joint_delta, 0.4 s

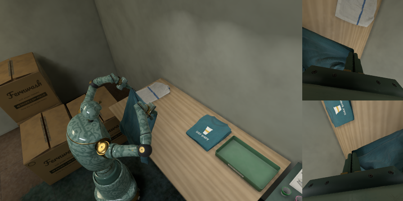R joints 117 51 -71 110 118 -110 2, 546 -213 386, 61 14 -78, -79 0 -61, 2. L joints 121 52 -76 110 118 -106 1, 547 215 384, 60 -13 -79, 79 0 61, 3. Torso joints 265. Base. Camera 90 -1112 1428, 33 67 -67, 82 -55 -14

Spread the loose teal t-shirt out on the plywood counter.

R500501500500500500500498 L501500500501501499502497 B542499500
